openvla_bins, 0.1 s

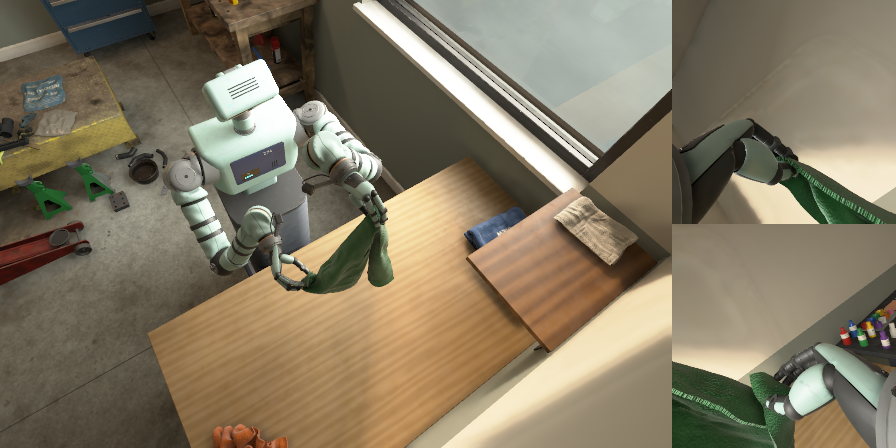R -85 142 942, 90 42 10, -33 83 -46, 22, tips 12 22 104, 18 56 106, 3 58 106. L 88 -4 758, 48 82 30, -44 -7 89, 0, tips 13 -31 105, 19 -43 106, 4 -42 105. Base. Camera 1342, 3 -48 -88

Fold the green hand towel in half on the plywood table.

126 127 128 128 128 128 155 128 130 128 128 125 129 128 128 128 128 128 128 128 128 128 0 128 128 128 128 128 128 128 128 128 128 128 128
